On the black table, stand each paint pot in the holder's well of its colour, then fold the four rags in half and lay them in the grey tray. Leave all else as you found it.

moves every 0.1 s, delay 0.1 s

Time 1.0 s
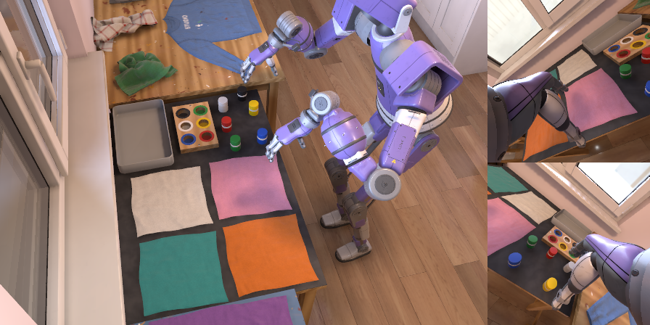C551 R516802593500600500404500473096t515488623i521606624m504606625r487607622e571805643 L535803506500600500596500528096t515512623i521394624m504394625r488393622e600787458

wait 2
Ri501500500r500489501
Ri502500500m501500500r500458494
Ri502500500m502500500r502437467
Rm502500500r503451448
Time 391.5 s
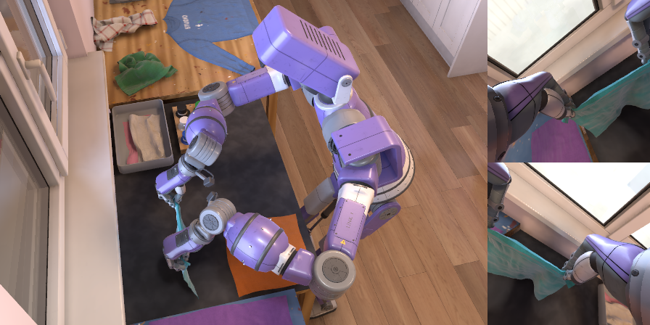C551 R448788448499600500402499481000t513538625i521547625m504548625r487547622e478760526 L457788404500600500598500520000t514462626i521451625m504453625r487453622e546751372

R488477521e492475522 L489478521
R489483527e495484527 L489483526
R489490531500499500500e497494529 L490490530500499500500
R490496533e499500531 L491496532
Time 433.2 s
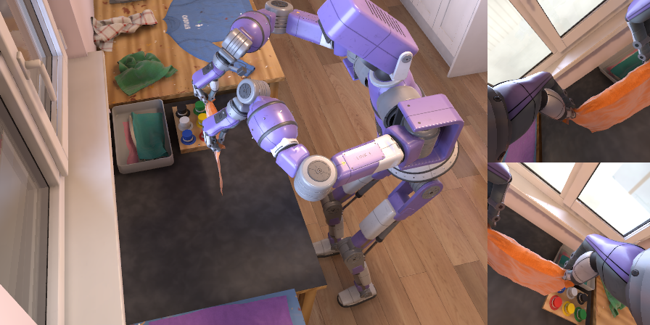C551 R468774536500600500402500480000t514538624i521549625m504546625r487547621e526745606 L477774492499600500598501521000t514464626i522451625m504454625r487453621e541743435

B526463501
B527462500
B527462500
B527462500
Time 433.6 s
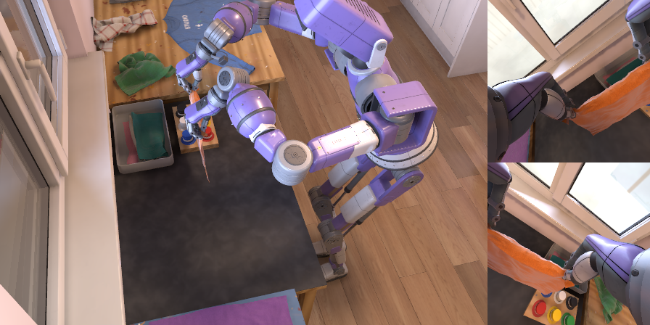C551 R454774549500600500402500480000t514538624i521549625m504546625r487547621e512745619 L463774505499600500598501521000t514464626i522451625m504454625r487453621e527743447

B525464501
B524465500
B523467500
B520471500
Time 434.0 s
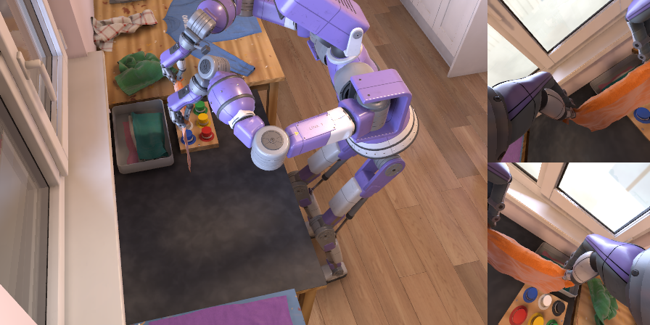C551 R442774560500600500402500480000t514538624i521549625m504546625r487547621e502745628 L451774516499600500598501521000t514464626i522451625m504454625r487453621e517743456

B517475501
B513480500
B510486500
B507491500
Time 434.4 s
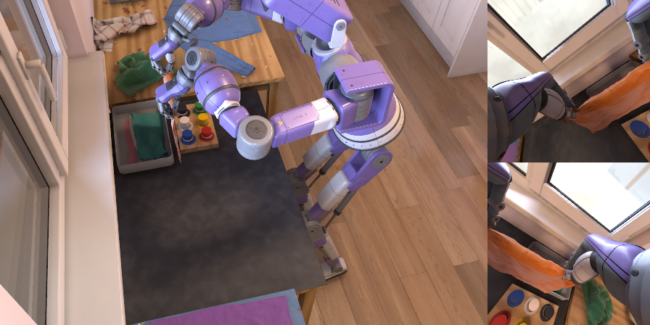C551 R434775568500600500402500480000t514538624i521549625m504546625r487547621e493745637 L443775524499600500598501521000t514464626i522451625m504454625r487453621e508743465

hold
hold
B500500500
B501498500
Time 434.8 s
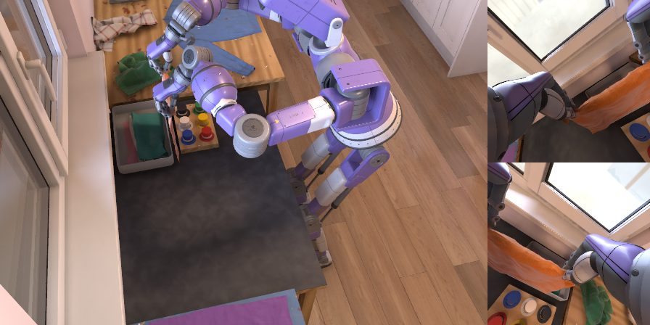C551 R432775569500600500402500480000t514538624i521549625m504546625r487547621e490745639 L441775525499600500598501521000t514464626i522451625m504454625r487453621e506743467

B502497500
B503496500
B503495500
B504495500
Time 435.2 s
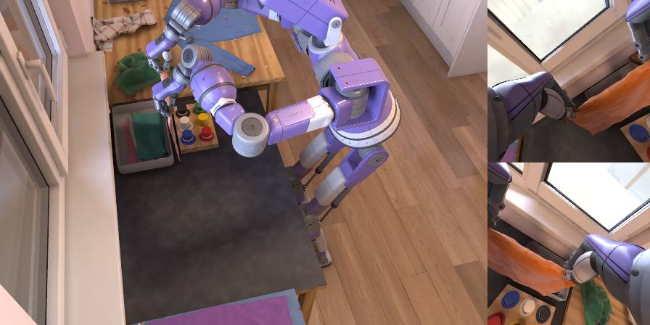C551 R431775570500600500402500480000t514538624i521549625m504546625r487547621e489745640 L440775526499600500598501521000t514464626i522451625m504454625r487453621e504743468

B504494500
B504494500
B505493500
B505492500
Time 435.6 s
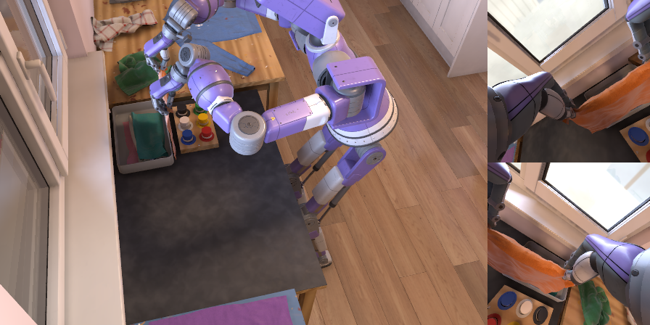C551 R429774572500600500402500480000t514538624i521549625m504546625r487547621e487745642 L438774528499600500598501521000t514464626i522451625m504454625r487453621e502743470

B506492500
B506491500
B506491500
B506491500
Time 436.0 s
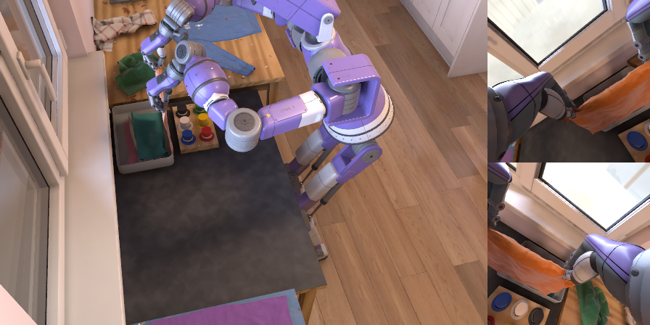C551 R425774575500600500402500480000t514538624i521549625m504546625r487547621e484745645 L435775531499600500598501521000t514464626i522451625m504454625r487453621e499743473

B506491500
B507491500
B507491500
B507491500
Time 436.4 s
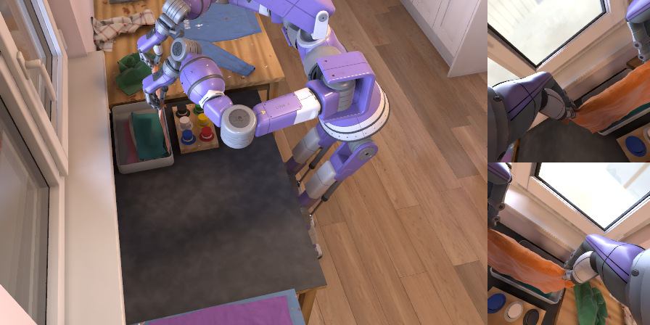C551 R422774578500600500402500480000t514538624i521549625m504546625r487547621e480745648 L431774534499600500598501521000t514464626i522451625m504454625r487453621e495743476

B506491500
B506491500
B506491500
B506491500
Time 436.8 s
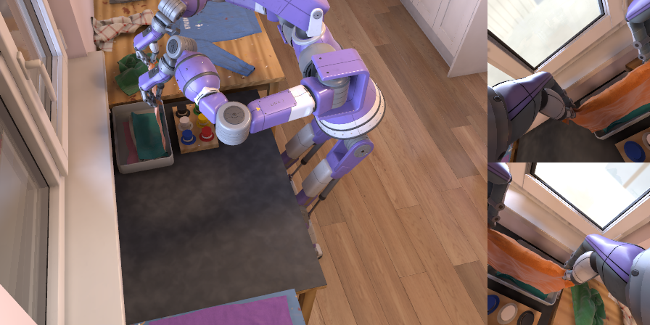C551 R419774581500600500402500480000t514538624i521549625m504546625r487547621e478745650 L428774537499600500598501521000t514464626i522451625m504454625r487453621e493743479

B506491500
B505492500
B505493501
B505494501
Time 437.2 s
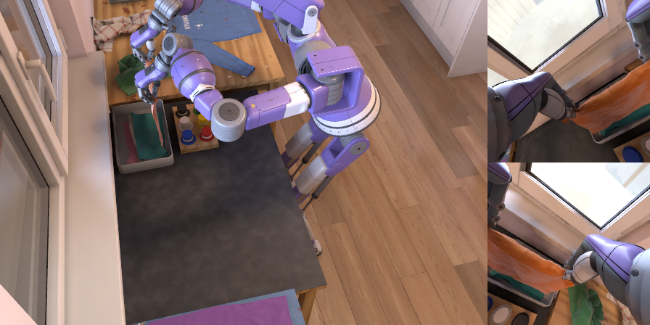C551 R416775584500600500402500480000t514538624i521549625m504546625r487547621e474745654 L425775540499600500598501521000t514464626i522451625m504454625r487453621e489743482

B505494500
B504494499
B503495500
B503496500
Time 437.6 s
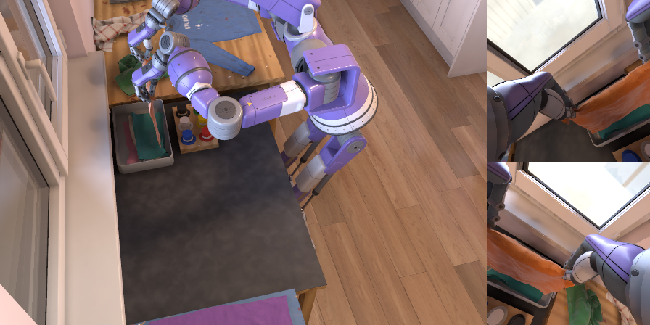C551 R414775586500600500402500480000t514538624i521549625m504546625r487547621e472745655 L423775542499600500598501521000t514464626i522451625m504454625r487453621e488743484

B502497500
B502497500
hold
hold
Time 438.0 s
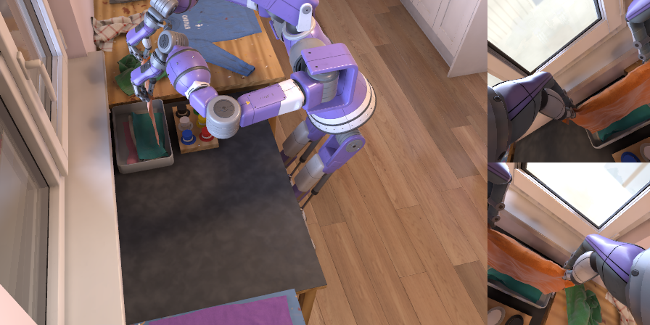C551 R413774587500600500402500480000t514538624i521549625m504546625r487547621e471745657 L422774543499600500598501521000t514464626i522451625m504454625r487453621e486743485

hold
hold
hold
hold
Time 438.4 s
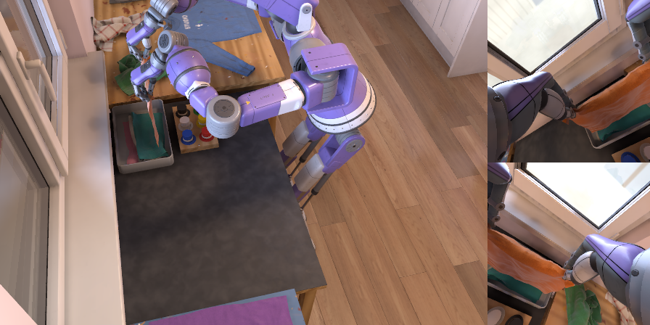C551 R413774587500600500402500480000t514538624i521549625m504546625r487547621e471745657 L422774543499600500598501521000t514464626i522451625m504454625r487453621e486743485

hold
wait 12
R500502500 L500502500
R500504500 L500504500
R500508500 L500508500
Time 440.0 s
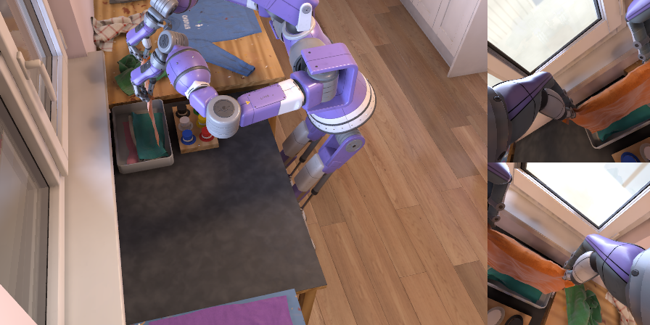C551 R413775587500600500402500480000t514538624i521549625m504546625r487547621e471745657 L422775543499600500598501521000t514464626i522451625m504454625r487453621e486743485

R500511500 L500511501
R500514500 L500514501
R500516500 L500516501500501499500
R500517500 L499516500
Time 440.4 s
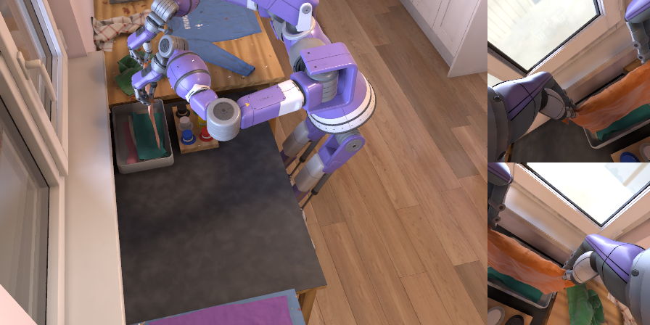C551 R413780587500600500402500480000t514538624i521549625m504546625r487547621e471747657 L422780543499600500598501521000t514464626i522451625m504454625r487453621e486746485

R500517500 L499517500
R499516500 L499517500
R498516499 L498516500
R494515498499500501500 L494515499500500501500
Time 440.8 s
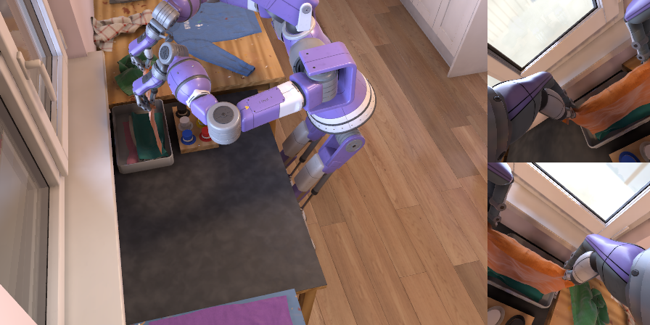C551 R412787587500600500402500480000t514538624i521549625m504546625r487547621e472751658 L421787543500600500598500520000t514464626i522451625m504454625r487453621e487750485

R490513498499500502500 L490512498500500502500
R487510498499500503500 L487510497500500503500
R486508497500500504500 L486508497499500504500
R486507497499500504500 L485507497499500504500
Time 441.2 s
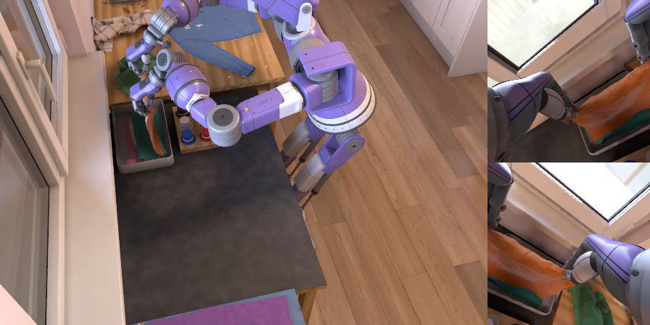C551 R407792586496600499402496480000t514538624i521549625m504546625r487547621e471754656 L416792542496600499598504520000t514464626i522451625m504454625r487453621e487753486

R486507497499500504500 L485507497499500504500e499500503
R486508497499500504500 L486508497499500503500
R487509496499500504500 L487508497499500504500
R488511497499500504500 L488511497500500504500
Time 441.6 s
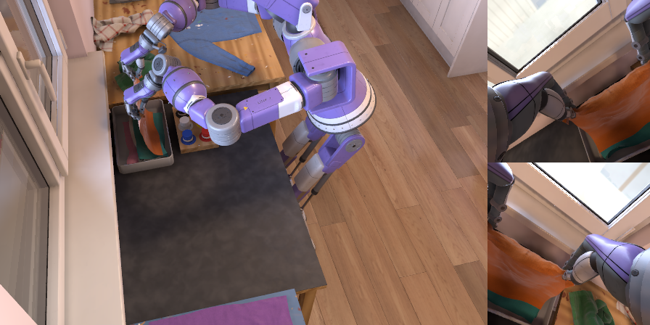C551 R402794584492600498402492480000t514538624i521549625m504546625r487547621e471755655 L411794541492600498598508520000t514464626i522451625m504454625r487453621e486753487

R489511498499500504500 L489512497500500505500
R489513498499500505500 L490513498499500505500
R490513498499500505500e499505498 L490512499499500505500
R490513498499500505500 L490513498499500505500
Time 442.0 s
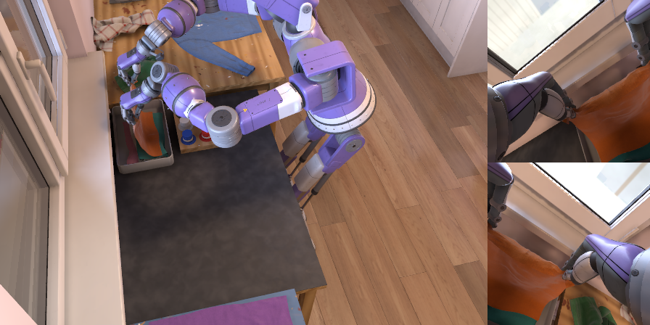C551 R397800583485599497403485480000t514538624i521549625m504546625r487547621e470758653 L406800540485599497597515520000t514464626i522451625m504454625r487453621e486757488

R491512498499500505500 L491514498499500505500
R490513498499500505500 L490513498499500505500
R490513498499500504500 L490513498499500504500
R490514498499500504500 L490513498499500504500
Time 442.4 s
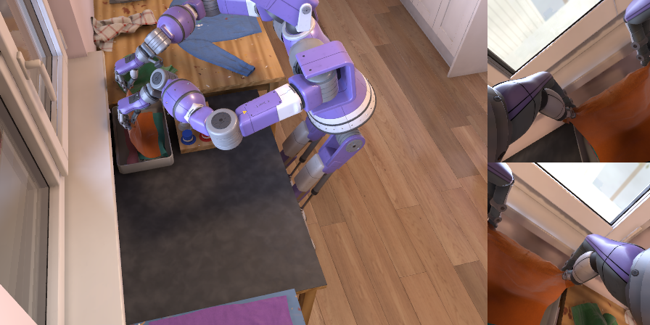C551 R392805582479598496404479480000t514538624i521549625m504546625r487547621e470762651 L401805539479598496596522520000t514464626i522451625m504454625r487453621e486761490

R490513498499500505500 L491513498499500505500e500505504
R491513498499500505500 L491513497499500505500
R491513498499500505500 L490513498499500505500
R491515498499500504500 L490514498499500504500
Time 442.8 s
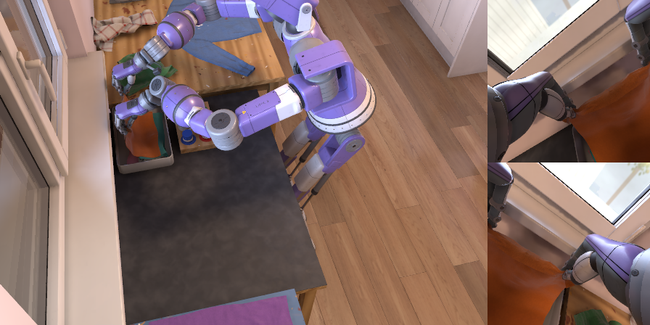C551 R389810582474596494406473480000t514538624i521549625m504546625r487547621e470764650 L398810538473596494594527520000t514464626i521451625m504454625r487453621e487762491

R491514498499500504500 L491513498499500504500
R493513499499500503500 L493513498499500504500
R496511499499500503500 L496512499
R498508500 L498509500
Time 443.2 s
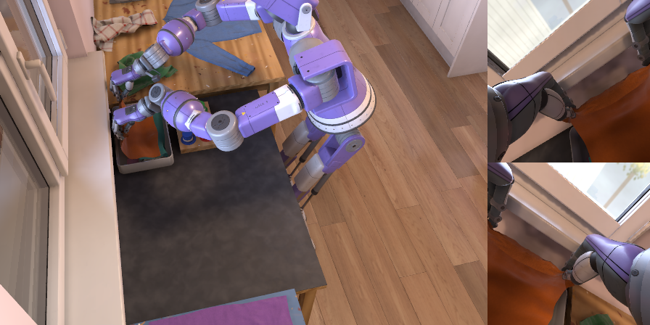C551 R385816581469595493407468481000t514538624i521548625m504546625r487547621e471769648 L394816537468595493593533519000t514464626i521451625m504454625r487453621e487767493

R499506499 L499506500
R501503500500500499500 L501503500
R503502501501500498500 L503502500501500499500
R506502502501500497500 L506503501501500497500
